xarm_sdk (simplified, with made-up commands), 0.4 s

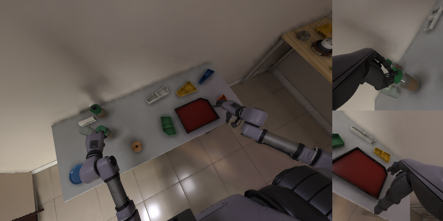R 315 -442 147, 0 0 -100, 100 0 0, 96, tips 15 -12 123, 26 105 124, 5 106 125, -16 106 122, -40 102 103. L 475 241 164, 43 17 -89, -87 36 -35, 7, tips 17 -31 124, 22 -62 125, 5 -45 63, -12 -43 56, -28 -41 51. Base. Camera 211 -24 895, 33 -15 -93, -43 -90 0
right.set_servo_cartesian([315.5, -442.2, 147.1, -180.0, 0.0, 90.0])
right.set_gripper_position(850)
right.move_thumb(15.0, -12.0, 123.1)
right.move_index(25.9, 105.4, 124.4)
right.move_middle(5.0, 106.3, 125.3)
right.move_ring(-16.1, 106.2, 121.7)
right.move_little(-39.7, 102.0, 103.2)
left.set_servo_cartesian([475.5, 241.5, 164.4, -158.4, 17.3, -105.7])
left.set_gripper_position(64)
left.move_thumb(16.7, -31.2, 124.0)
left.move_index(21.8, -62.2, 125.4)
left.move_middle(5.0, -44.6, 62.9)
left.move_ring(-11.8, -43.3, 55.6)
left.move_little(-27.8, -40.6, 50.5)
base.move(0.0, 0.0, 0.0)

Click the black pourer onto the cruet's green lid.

right.set_servo_cartesian([315.6, -442.4, 147.2, -180.0, 0.0, 90.0])
left.set_servo_cartesian([498.1, 241.1, 181.7, -156.8, 30.8, -115.7])
left.set_gripper_position(0)
left.move_thumb(21.6, -64.2, 109.0)
left.move_index(18.8, -29.9, 109.1)
left.move_middle(5.0, -44.7, 62.9)
left.move_ring(-11.6, -43.4, 55.6)
left.move_little(-27.6, -40.7, 50.5)
base.move(0.0, 0.2, 0.0)
